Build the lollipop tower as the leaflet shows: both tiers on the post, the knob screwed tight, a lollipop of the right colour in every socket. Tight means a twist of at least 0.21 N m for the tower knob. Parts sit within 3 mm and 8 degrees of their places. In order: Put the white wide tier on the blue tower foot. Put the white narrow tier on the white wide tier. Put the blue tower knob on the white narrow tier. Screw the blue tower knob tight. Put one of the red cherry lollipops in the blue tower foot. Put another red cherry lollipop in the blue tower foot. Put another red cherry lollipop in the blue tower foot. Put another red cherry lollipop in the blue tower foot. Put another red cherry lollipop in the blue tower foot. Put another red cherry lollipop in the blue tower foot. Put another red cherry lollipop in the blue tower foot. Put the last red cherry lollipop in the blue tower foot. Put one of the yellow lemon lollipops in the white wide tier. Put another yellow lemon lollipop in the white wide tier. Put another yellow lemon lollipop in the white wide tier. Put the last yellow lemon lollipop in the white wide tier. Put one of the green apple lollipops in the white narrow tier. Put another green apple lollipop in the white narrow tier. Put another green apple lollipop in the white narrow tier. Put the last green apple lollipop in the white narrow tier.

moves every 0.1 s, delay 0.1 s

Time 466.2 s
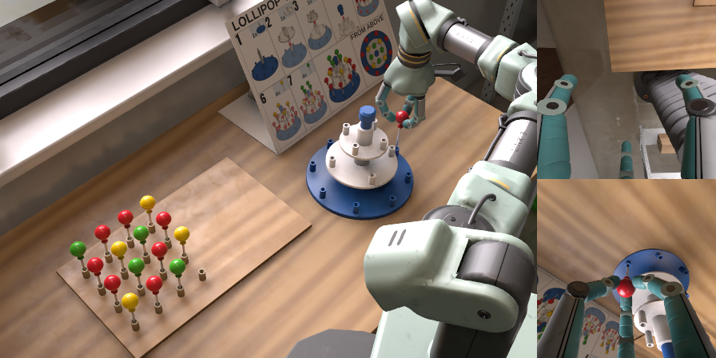C548 R565752519499600504447503415020t500482646i515508646m484509646e606686459 L438696315500600500529500596142t500582647i571459647m429459647e445649246

R501515499t500506498i492496497m507496497
R501510499t500502499i497499499m502498499
R501504499t500499500i501500500m499500500
R501500499t500498500i502501500m498501500
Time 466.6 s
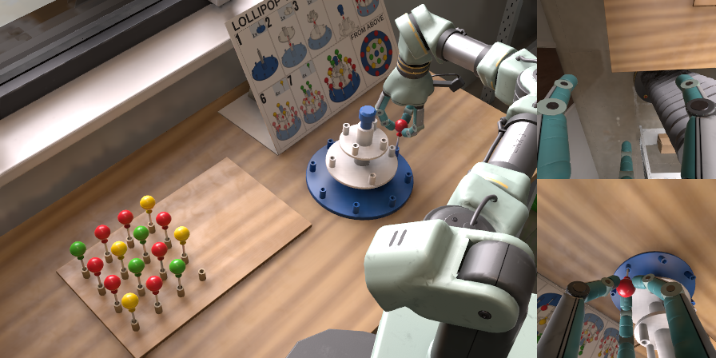C548 R565758519500600504447503415020t500481646i516509646m484509646e605688459 L438696315500600500529500596142t500582647i571459647m429459647e445649246

Rt500497500i503501500m497502500
Rt500496500i504502500m497502500
Rt500496500i505503500m496503500
Rt500497500
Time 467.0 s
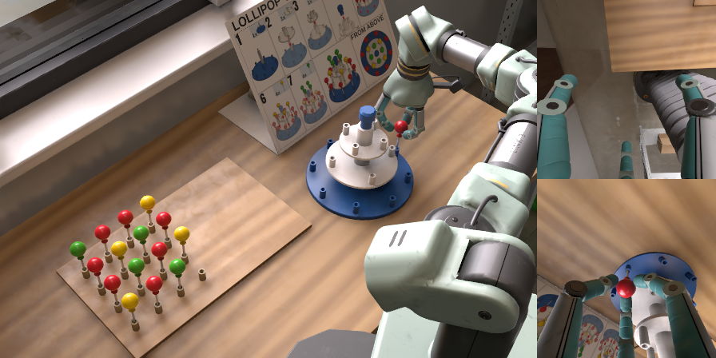C548 R565758519500600504447503415027t500478647i518510646m481510646e605688459 L438696315500600500529500596142t500582647i571459647m429459647e445649246

R500496499t500498500
R500484499498500500500e496497503
R500470499496500500500t500501500e493492506
R496452497496500500500t500501500i499500500e494488505
